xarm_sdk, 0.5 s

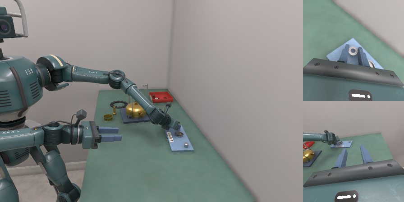R 561 97 203, 58 79 -20, 81 -59 0, 40. L 607 556 38, 19 80 -57, 97 -23 0, 26. Base. Camera 970 -365 590, -46 80 -38, 86 52 4
right.set_servo_cartesian([561.0, 97.4, 202.7, -179.9, -78.2, 53.7])
right.set_gripper_position(307)
left.set_servo_cartesian([607.3, 555.7, 37.8, -179.9, -55.0, 76.3])
left.set_gripper_position(204)
base.move(0.0, 0.0, 0.0)

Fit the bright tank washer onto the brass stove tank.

left.set_servo_cartesian([607.5, 556.9, 43.3, -180.0, -55.0, 69.7])
left.set_gripper_position(1)
base.move(-0.1, 0.2, 0.0)
